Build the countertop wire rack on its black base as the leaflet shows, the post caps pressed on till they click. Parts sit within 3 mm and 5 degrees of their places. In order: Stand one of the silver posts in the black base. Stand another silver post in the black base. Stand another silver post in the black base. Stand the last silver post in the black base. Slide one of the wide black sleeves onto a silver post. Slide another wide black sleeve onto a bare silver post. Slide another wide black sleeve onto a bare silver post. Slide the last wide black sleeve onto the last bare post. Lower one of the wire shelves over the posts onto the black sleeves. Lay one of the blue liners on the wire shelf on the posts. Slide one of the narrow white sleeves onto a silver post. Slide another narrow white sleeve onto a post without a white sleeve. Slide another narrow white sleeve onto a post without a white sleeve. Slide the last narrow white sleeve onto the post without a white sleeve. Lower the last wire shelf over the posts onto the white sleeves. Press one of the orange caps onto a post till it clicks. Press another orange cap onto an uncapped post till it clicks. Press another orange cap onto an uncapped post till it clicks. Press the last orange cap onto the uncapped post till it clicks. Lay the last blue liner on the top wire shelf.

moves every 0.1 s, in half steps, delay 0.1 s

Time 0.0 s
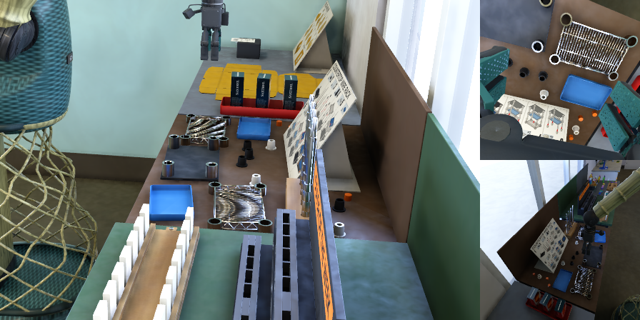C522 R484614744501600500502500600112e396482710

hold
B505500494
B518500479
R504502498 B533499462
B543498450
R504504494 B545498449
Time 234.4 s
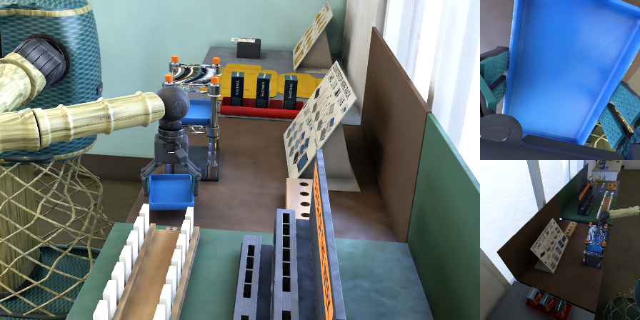C522 R466672633500600500401500490108e358624579

R500400504
R502396506
R503396508
R503398510500502500500
R503398512500504500500
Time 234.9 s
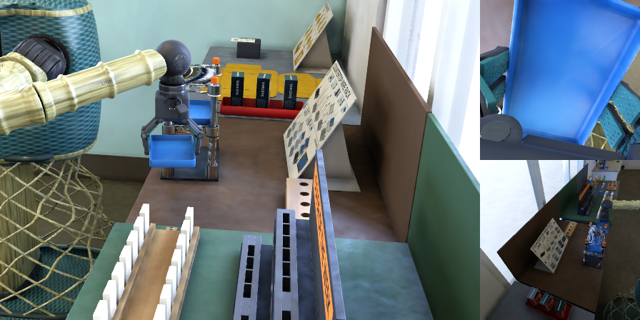C522 R466644634501600501400501490108e363616580

R503400516
R503400520498504502500
R504402528
R507404538500504500500e535438512
R506414552
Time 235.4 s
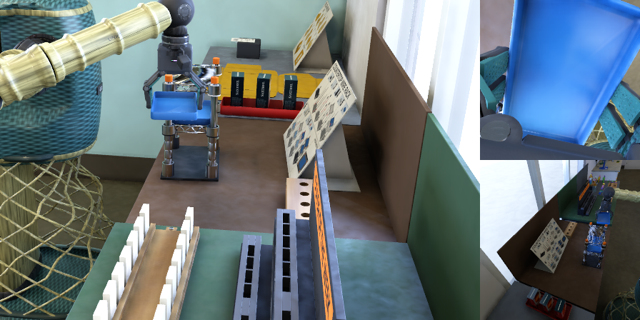C522 R467619639500600500400500493108e369602581

R507428566500504500500
R506446582500504500500
R504464592502504500500
R505480596
R509492600502504500500
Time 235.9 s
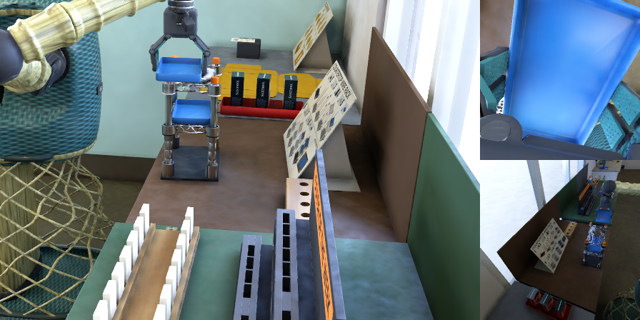C522 R469603663500600500400500497108e381580588

R511498601e550440533
R513498603e555442536
R515500601e555440542
R515504599e555442546
R512506587
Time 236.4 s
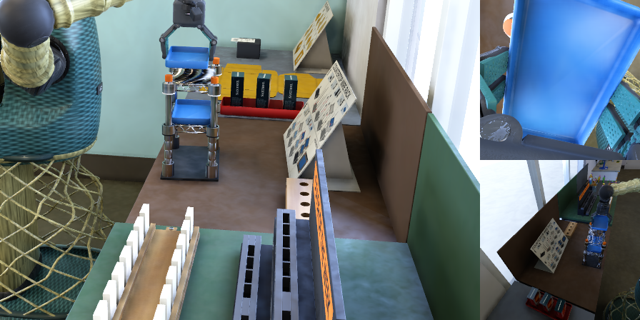C522 R472602688500600500400500499108e393565597

R511508571
R507510548
R504510528
R503508512
hold
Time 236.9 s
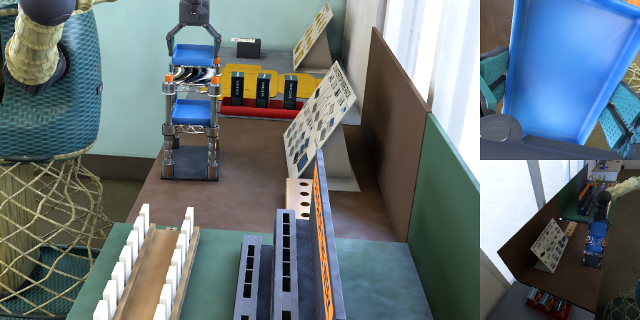C522 R474605702500600500400500499108e403555606

hold
hold
R498510502
R500522502498500500500
R500534500
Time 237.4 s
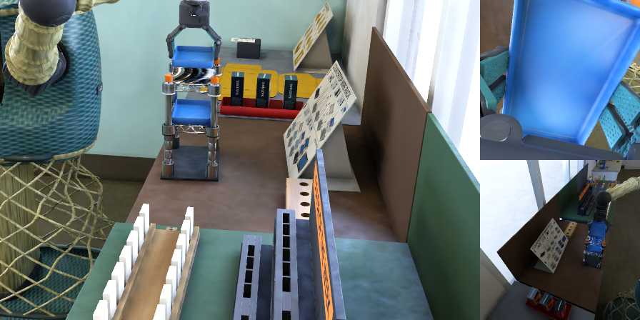C522 R474607702500600500400500498108e404556606

R500538502e508516493
R500532500e508516493
R500524500e504510496
R500518502e504508496
R500514502
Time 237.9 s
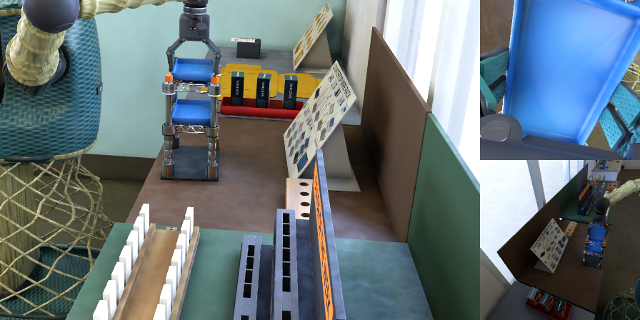C522 R474616702500600500400500499108e405559604

R500508500
hold
hold
hold
R500500502498500500510
hold
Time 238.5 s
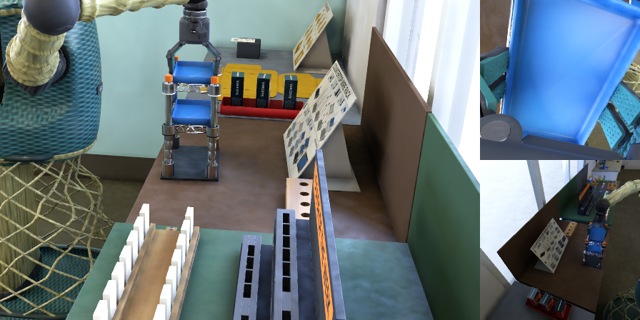C522 R474617702500600500400500499108e405560604

hold
hold
hold
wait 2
R500494502
R500486502
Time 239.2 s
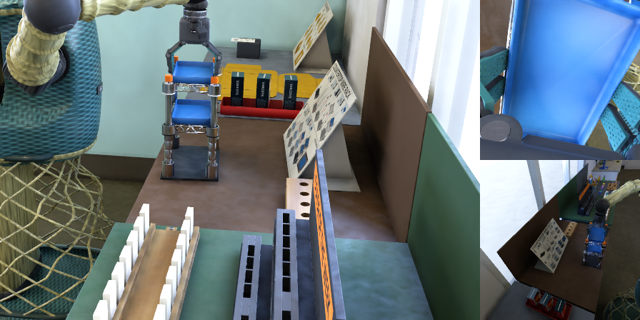C522 R474616702500600499400500499112e406559605

R498480502
R498478500
R500474500
R502470498
R502464494
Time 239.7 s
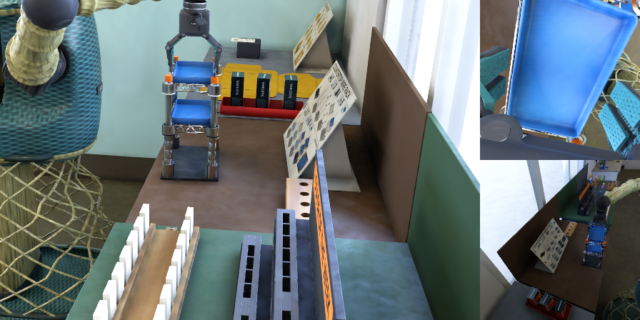C522 R474610702500600499400500499112e404557605

R499458488
R500450478
R502442472e481502491
R502432466e479502491
R503426460500500500500e478496494
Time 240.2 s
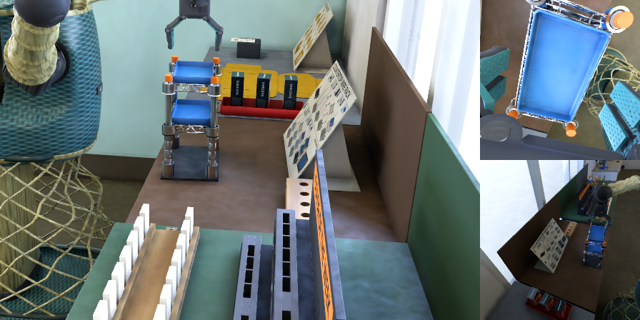C522 R474597696500600500400500499112e400556604

R504428464e482494495
R502440470
R502460478
R501474486
R500486494
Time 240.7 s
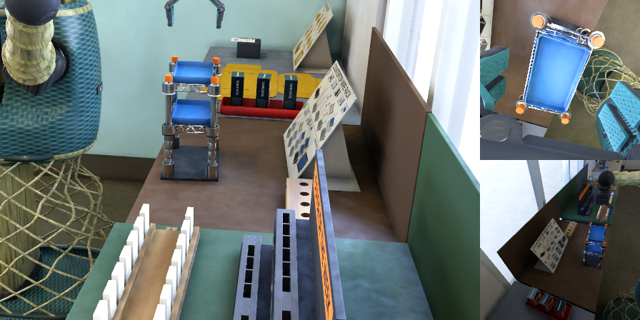C522 R475581687500600500400500499112e395555603

hold
hold
hold
hold
R500500502
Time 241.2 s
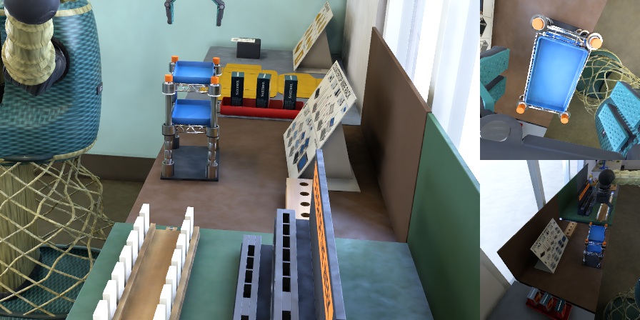C522 R475580687500600500400500499112e395555603

hold
hold
hold
hold
hold
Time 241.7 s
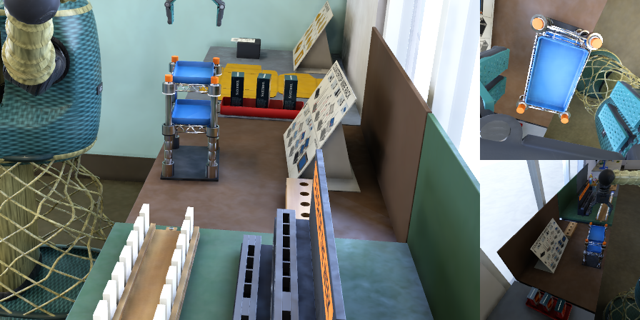C522 R475580687500600500400500499112e395554603

done
